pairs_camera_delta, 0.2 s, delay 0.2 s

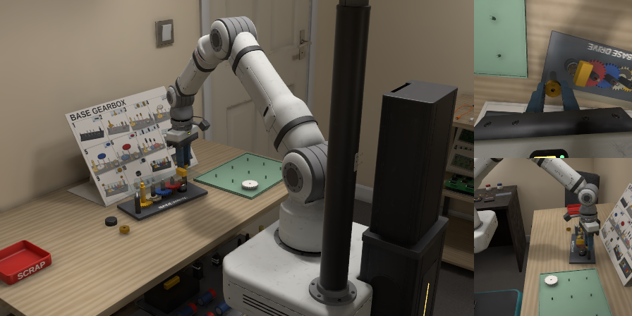R -168 19 1732, 1 93 37, -47 33 -82, 26. Base. Camera 1511, 0 -93 -37

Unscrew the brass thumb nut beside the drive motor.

position x=+0 y=+0 z=-1 rotation rx=-0.1 ry=-2.0 rz=-0.8 grip=-26 | base forward=+0 left=+0 turn_left=+0.0
